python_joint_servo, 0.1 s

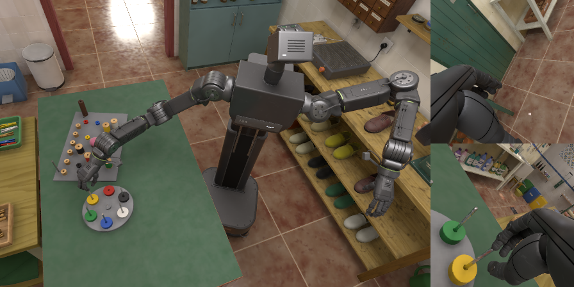R joints -1 45 27 87 35 -59 9, 469 -611 114, 16 -9 -98, 85 -48 19, 13, tips 12 27 104, 20 52 105, 5 52 106, -8 34 55, -18 33 50. L joints 32 122 -31 126 101 -43 23, 391 413 333, 0 0 -100, -100 0 0, 81, tips 13 10 103, 18 -89 104, 3 -90 105, -11 -90 102, -24 -88 86. Torso joints 815. Base. Camera 920 -145 1156, -61 -1 -79, -18 98 12
right.servo_j([-0.009, 0.786, 0.475, 1.519, 0.608, -1.026, 0.150])
right.gripper.move(0.013)
right.move_thumb(0.012, 0.027, 0.104)
right.move_index(0.020, 0.052, 0.105)
right.move_middle(0.005, 0.052, 0.106)
right.move_ring(-0.008, 0.034, 0.055)
right.move_little(-0.018, 0.033, 0.050)
left.servo_j([0.553, 2.134, -0.543, 2.198, 1.761, -0.756, 0.409])
left.gripper.move(0.081)
left.move_thumb(0.013, 0.010, 0.103)
left.move_index(0.018, -0.089, 0.104)
left.move_middle(0.003, -0.090, 0.105)
left.move_ring(-0.011, -0.090, 0.102)
left.move_little(-0.024, -0.088, 0.086)
torso.move(0.815)
base.move(0.000, 0.000, 0.000)

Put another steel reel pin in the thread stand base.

right.servo_j([-0.003, 0.782, 0.461, 1.493, 0.607, -1.018, 0.141])
right.move_thumb(0.012, 0.026, 0.104)
right.move_index(0.020, 0.053, 0.105)
right.move_ring(-0.008, 0.034, 0.056)
left.servo_j([0.544, 2.132, -0.527, 2.198, 1.758, -0.763, 0.418])
